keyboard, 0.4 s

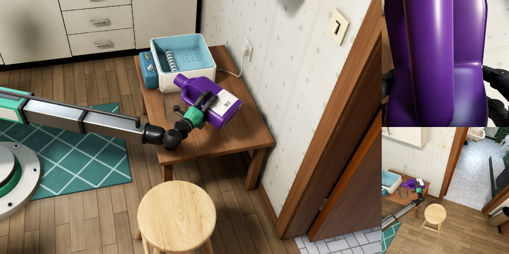R 115 1069 1095, 59 1 81, 14 -99 -9, 83, tips 18 -56 146, 18 43 147, -18 42 146, -18 -56 147. Camera 1274, 3 74 67, 100 -4 0

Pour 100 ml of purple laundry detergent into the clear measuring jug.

> r1 x15
